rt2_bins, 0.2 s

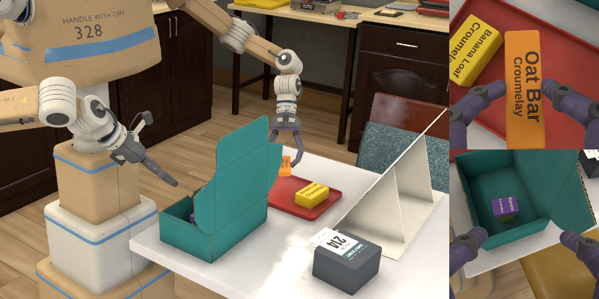R 429 -139 237, 25 64 -72, 94 -35 2, 71, tips 0 -44 146, 0 43 146. L 439 348 90, 31 -45 -84, -83 -56 -1, 31, tips 0 24 145, 0 -24 146. Base. Camera 1237 -926 816, -57 71 -42, 77 63 2

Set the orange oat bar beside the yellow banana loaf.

0 128 111 146 137 126 117 110 128 128 128 128 128 128 136 132 130 125 126 155 223 128 128 128 128 128 128 128 128 128
